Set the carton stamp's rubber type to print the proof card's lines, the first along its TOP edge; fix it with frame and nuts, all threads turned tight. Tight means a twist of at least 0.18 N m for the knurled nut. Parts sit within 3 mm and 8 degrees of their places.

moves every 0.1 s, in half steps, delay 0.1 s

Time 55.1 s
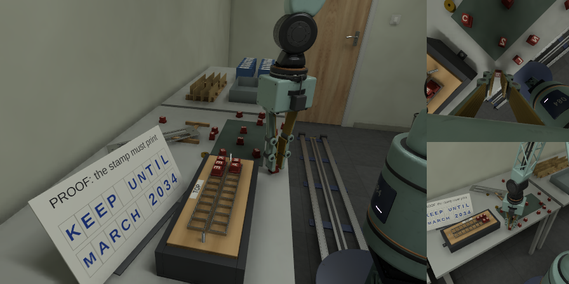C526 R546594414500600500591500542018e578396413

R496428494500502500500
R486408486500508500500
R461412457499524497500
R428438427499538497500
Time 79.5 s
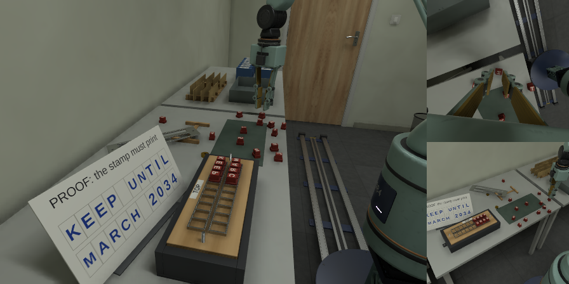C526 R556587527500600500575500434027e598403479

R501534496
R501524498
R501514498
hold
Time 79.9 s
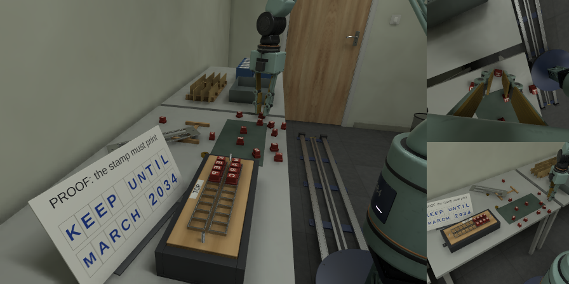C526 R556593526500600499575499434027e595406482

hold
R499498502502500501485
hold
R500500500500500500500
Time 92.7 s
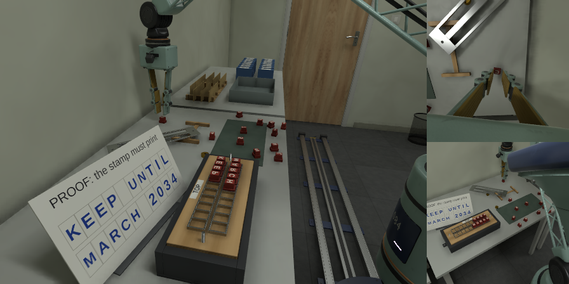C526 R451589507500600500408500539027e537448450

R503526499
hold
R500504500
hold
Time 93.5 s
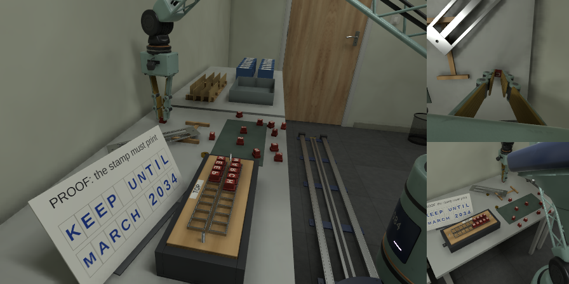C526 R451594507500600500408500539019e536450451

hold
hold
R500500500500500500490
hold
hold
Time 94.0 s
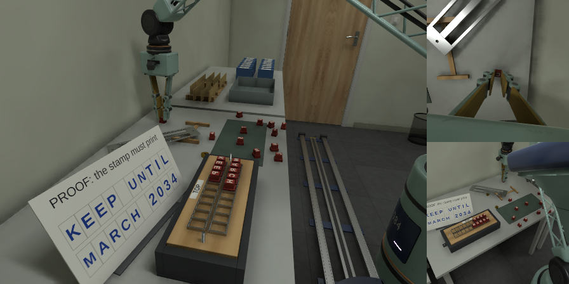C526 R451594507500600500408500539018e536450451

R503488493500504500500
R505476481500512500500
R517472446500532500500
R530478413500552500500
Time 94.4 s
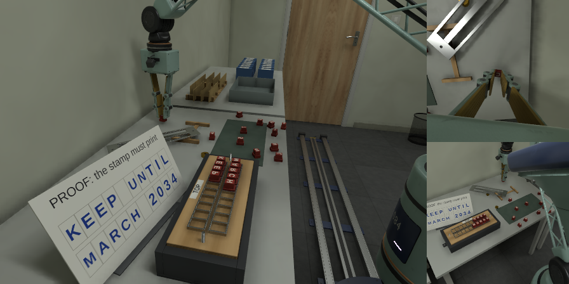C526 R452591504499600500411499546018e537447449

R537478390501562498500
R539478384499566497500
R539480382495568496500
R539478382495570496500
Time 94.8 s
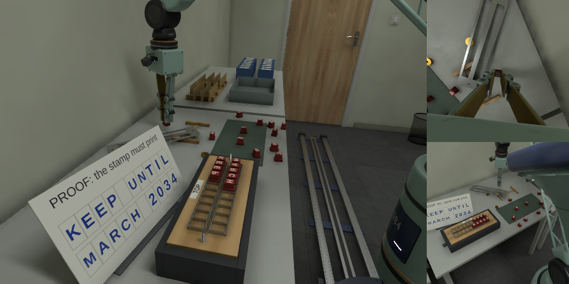C526 R460586480498600502442497582018e543431435

R539478384495568496500
R538480386495566496500
R537480388494566498500
R537480388494566498500
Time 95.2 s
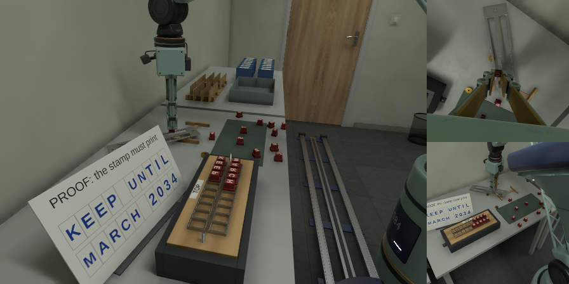C526 R469582455499600502491498600018e549419420

R537480388495566496500
R537480388495566496500
R537480388495564496500
R537480388494564498500
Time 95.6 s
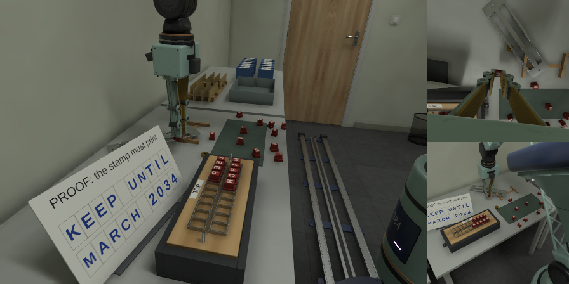C526 R477578431499600502540499592018e555409406

R537482390496564499500
R535480393496564499500
R535480393495562496500
R535480393494562498500
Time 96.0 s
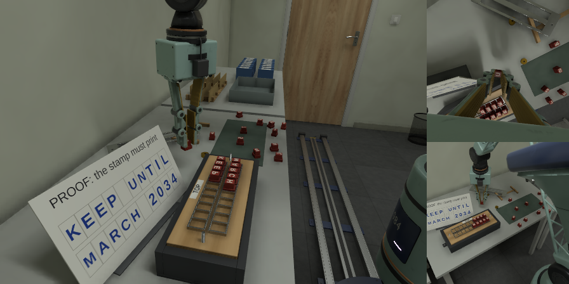C526 R485573407499600502579500562018e563401392

R533482393494562498500
R533482393494562498500
R532482395494562498500
R534482395494560498500
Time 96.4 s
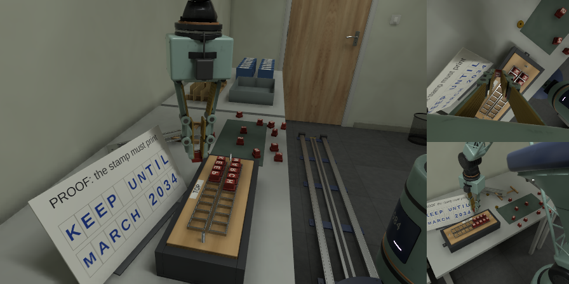C526 R493569384499600502598501519018e570396380

R531490403494556498500
R523510423494544498500
R513528449494528498500
R505532476494514498500
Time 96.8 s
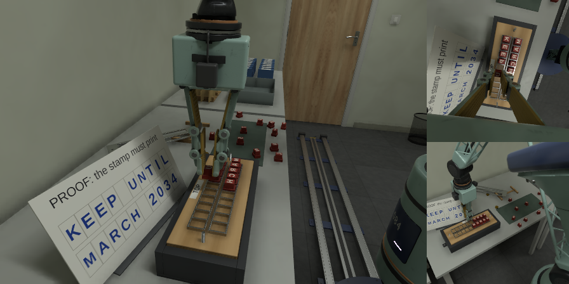C526 R499569365499600502598501482018e575393370

R500526496496504499500
R497518501
R500508500
R500502500
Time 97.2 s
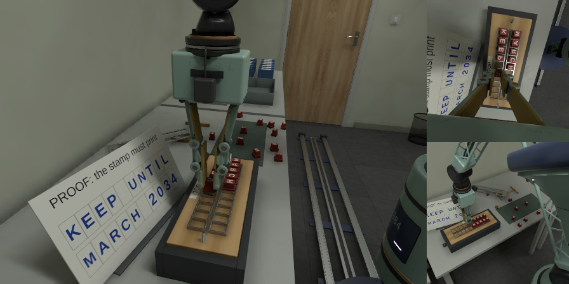C526 R500574364500600500598500478018e571395369

hold
hold
R497502501
R497504501
R500506500
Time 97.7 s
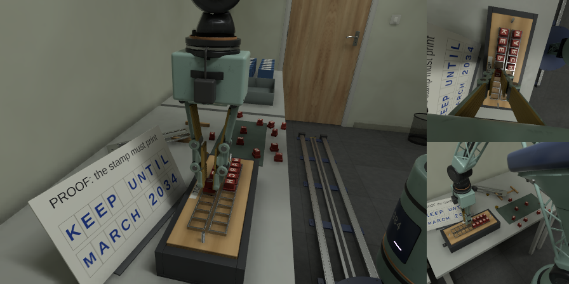C526 R499575364500600500598500478018e570396369

R500508500
R500510500
R500512500
hold
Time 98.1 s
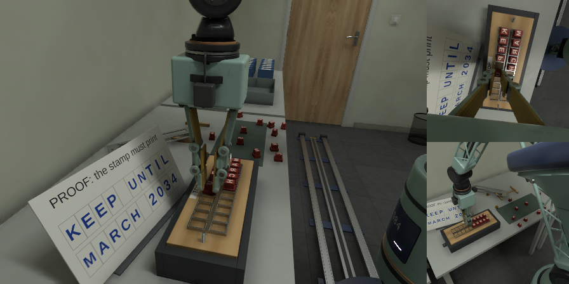C526 R500576364500600500598500478018e569396369

R500504500
hold
hold
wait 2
R500502500500500500510
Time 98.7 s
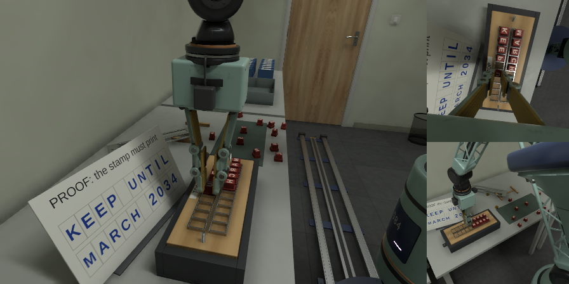C526 R500577364500600500598500478018e568397369

R500502500500500500506
hold
hold
hold
hold
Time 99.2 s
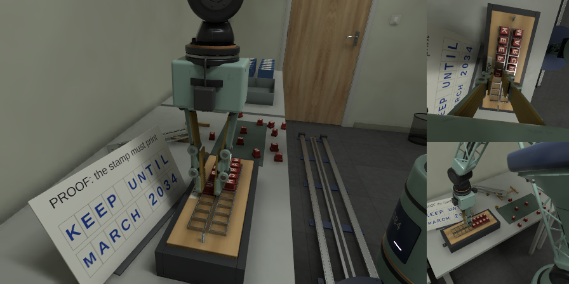C526 R500578364500600500598500478024e568397369

R500484500
R502466505
R519456529500498500500
R536462557500494500500
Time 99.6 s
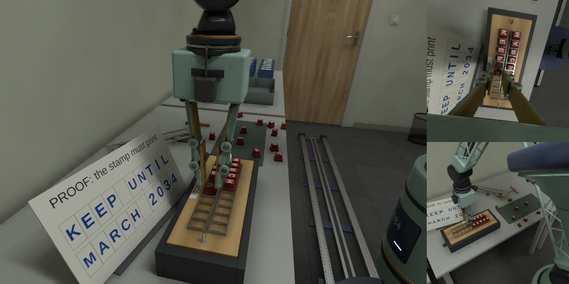C526 R500573365500600500598500478024e571395369

R555482584500492500500
R567504603501490498500
R572516614501488498500
R573516616503488499500
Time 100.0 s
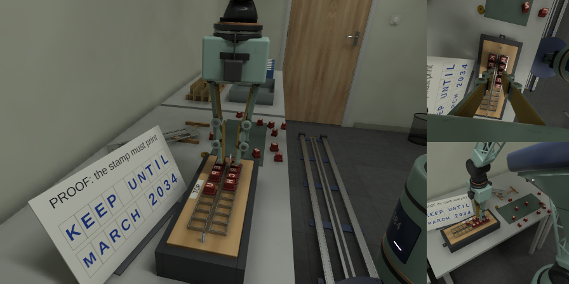C526 R512570384499600499599500485024e581390378

R573516614505490498500
R573518614505490498500
R572516612505488498500
R571514609506490496503
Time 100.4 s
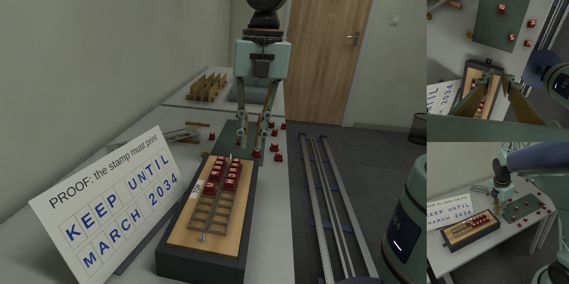C526 R528574409498600497600501494024e587388392

R570514607506490496500
R568516606506490496500
R566516605506490496500
R565516603508490497500
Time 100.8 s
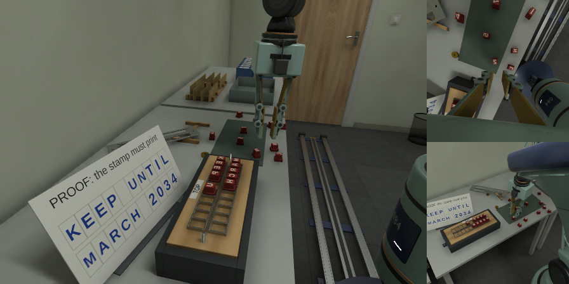C526 R543577432498600497600502502027e593388405

R555524584508492497500
R540536558506494496500
R522540532
R508534514
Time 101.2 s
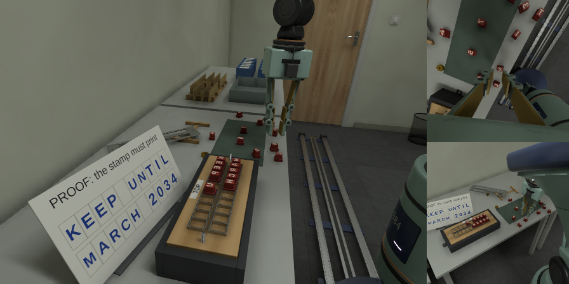C526 R553583448498600497600502507027e594391418

R500524500506500496500
R498514499
hold
R500502500
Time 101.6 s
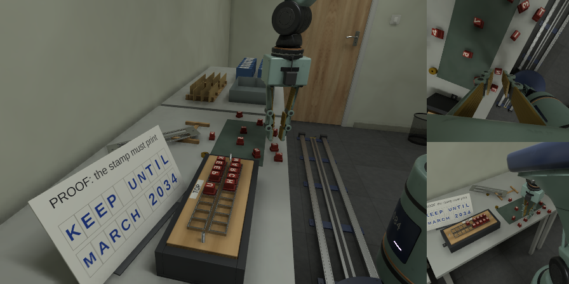C526 R553587448500600500600500507027e590393421

hold
hold
R503516499
R503532497
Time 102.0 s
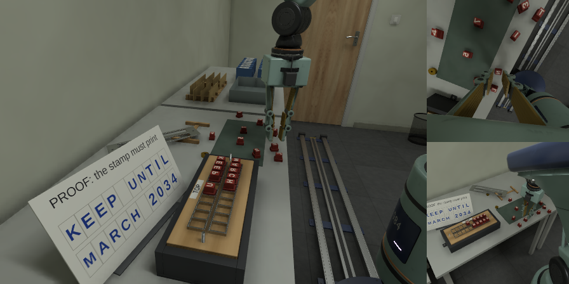C526 R553587448500600500600500507027e589393421

R501534498
R501524498
R500514500
hold
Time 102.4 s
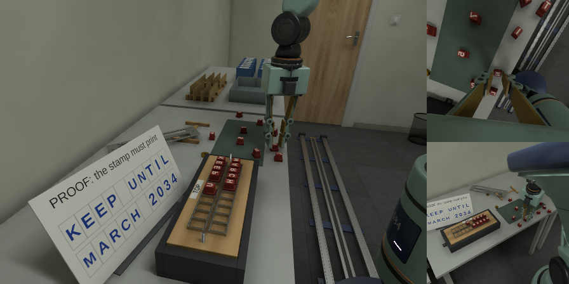C526 R554594448501600500600499507027e584397425

hold
R499498502500500500485
hold
R500500500
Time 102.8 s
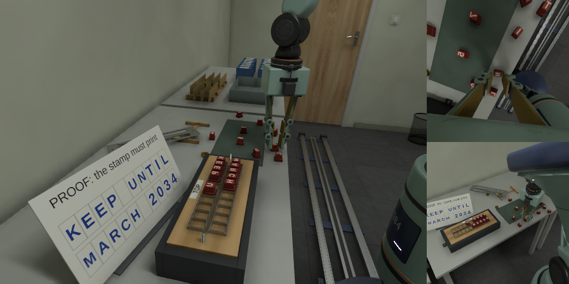C526 R554594448500600500600500507027e584398425

hold
hold
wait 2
R500500500500500500490
hold
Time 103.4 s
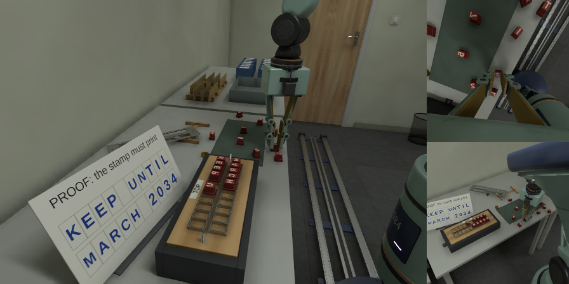C526 R554594448500600500600500507018e584397425

hold
hold
hold
R500484500
R496468494500502500500
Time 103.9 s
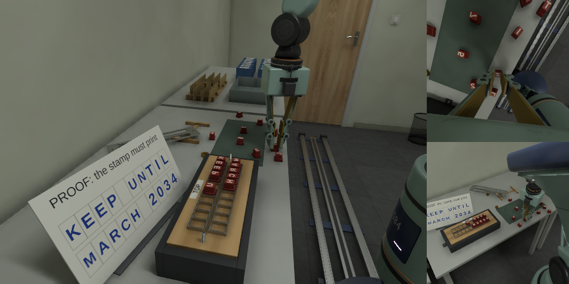C526 R554594448501600500600500507018e584397425

R478454463500504500500
R458454432500506500500
R444456407500508500500
R437460398497508501500
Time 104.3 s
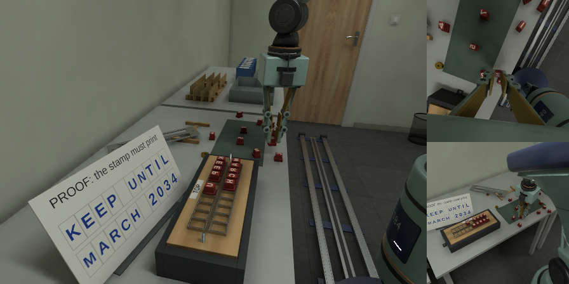C526 R548584438501600502600499503018e588392415

R434462393496508500500
R435462391493510502500
R433462390492510503500
R432462388490510503500
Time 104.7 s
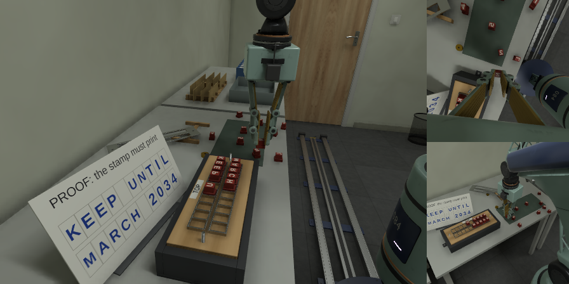C526 R534575415501600503600499496018e588388396

R432460388491510501500
R432460388493510502500
R432460388493510502500
R430462387493510502500
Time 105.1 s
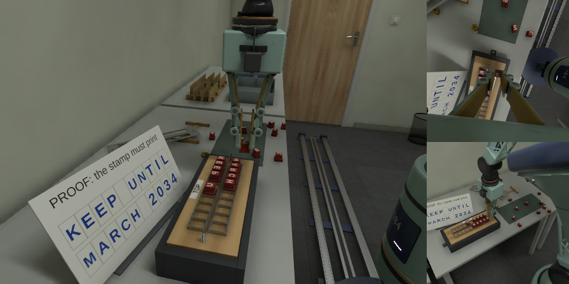C526 R519566391501600503599499488018e588387383

R430462387493510502500
R432464388493510502500
R439490399493508502500
R447528417493506502500
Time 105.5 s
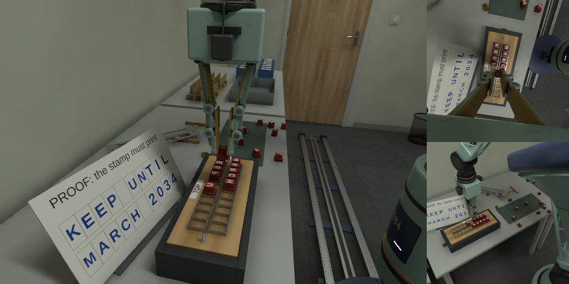C526 R504558367501600503598500481018e586388372

R466558448
R486570480494502504500
R497562497
R499544502
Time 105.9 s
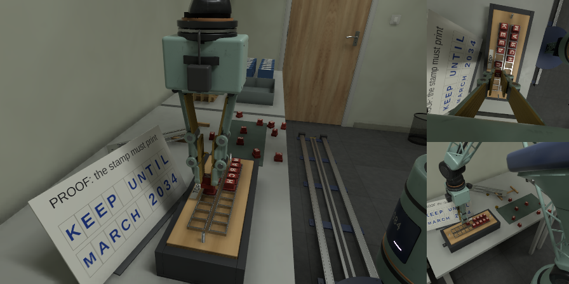C526 R498570358501600501598499479018e574394366

R502522501
R500512500
R500506500
hold
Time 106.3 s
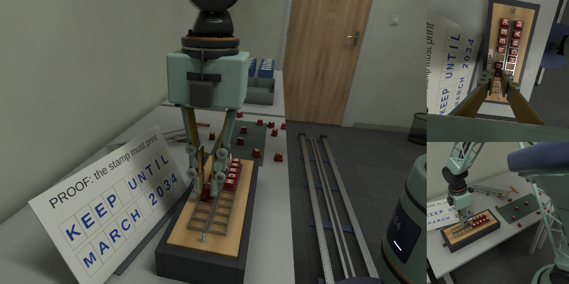C526 R498574358500600500598500478018e570396366

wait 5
R499500502
hold
hold
hold
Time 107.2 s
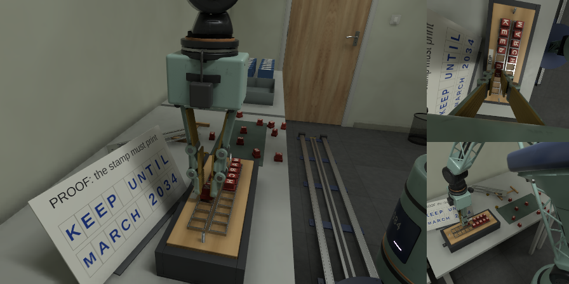C526 R498575358500600499598500478018e569396366

R502502501
R502504501
R500506500
R500506500
R500510500
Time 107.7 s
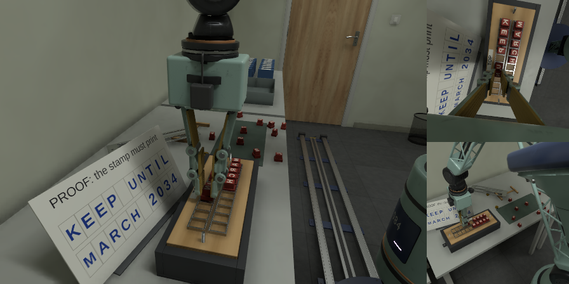C526 R498575358500600500598500478018e569396366

R500510500
R500512500
hold
hold
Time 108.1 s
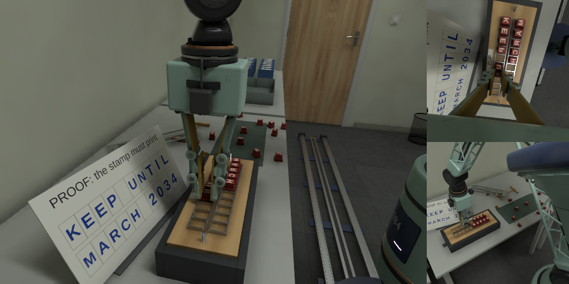C526 R498577358500600500598500478018e567397366

hold
R500502500500500500510
R500502500500500500506
hold
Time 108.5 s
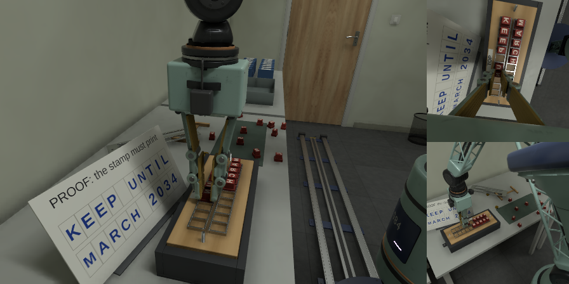C526 R498577358500600500598500478018e568397366

hold
R500500500
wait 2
R500482500
R502466505500502500500
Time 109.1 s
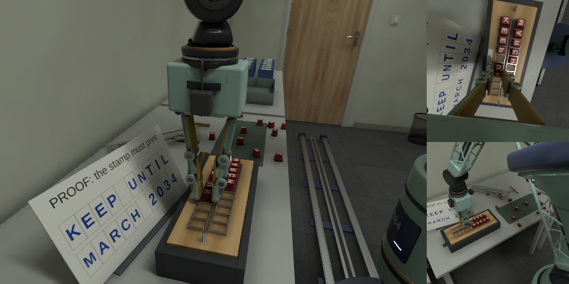C526 R498578358500600500598500478024e567397366

R516456532500514500500
R530462565501526498500
R546478597500538500500
R554502615500548500500
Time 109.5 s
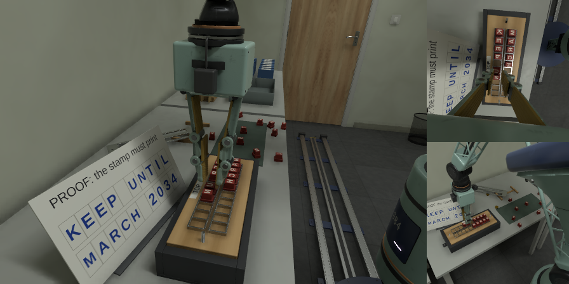C526 R502569365500600500595500469024e575393370

R559514624501552498500
R561514625501552496503
R560512626503550497500
R560512626505550498500
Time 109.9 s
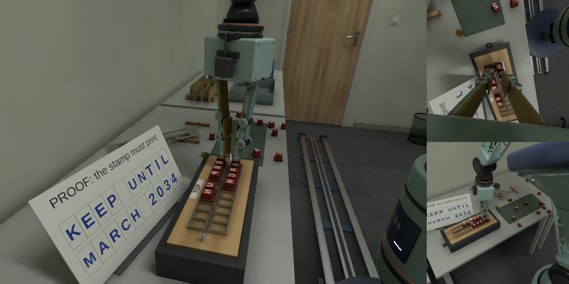C526 R514571391499600497577499436025e582390384

R562512623506550496500
R558514621506550496500
R555516618506548496500
R553518611508544497500
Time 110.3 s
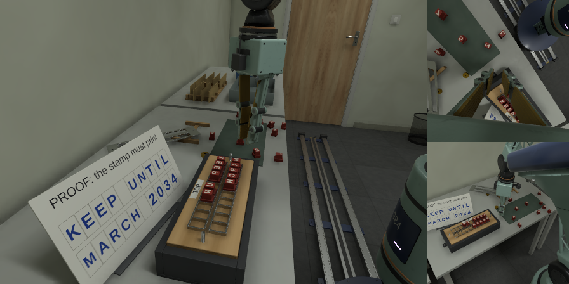C526 R527573418499600497548498412027e587389398

R540534580508532497500
R522552547508518497500
R509554521506508496500
R504540506
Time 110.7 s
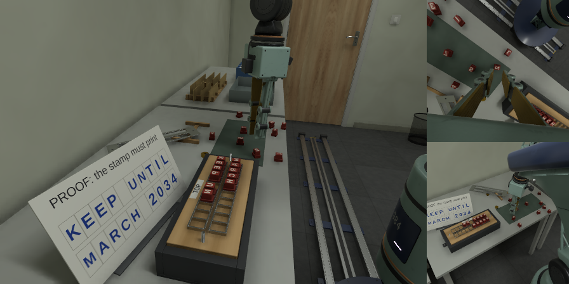C526 R535580436499600497525498403027e586392410

R500522500505500498500
R500512500
R500504500
hold
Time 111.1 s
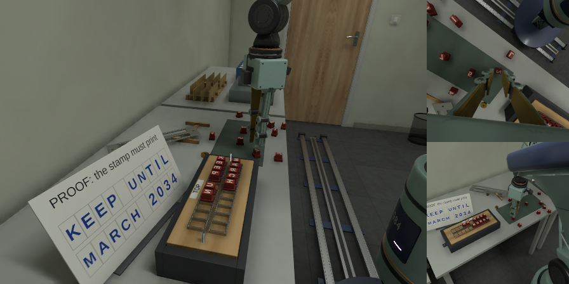C526 R536586436500600499524499403027e580395413

hold
hold
R503516499
R503530497
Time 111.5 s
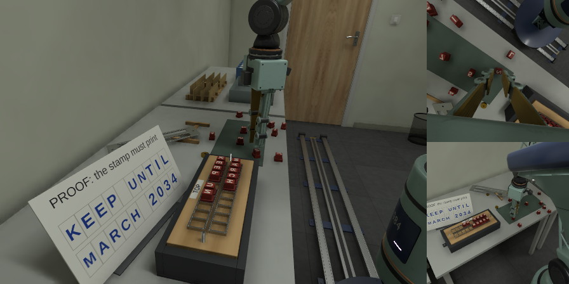C526 R536586436500600500524500403027e580395413

R501534496
R501526498
R502514501
hold
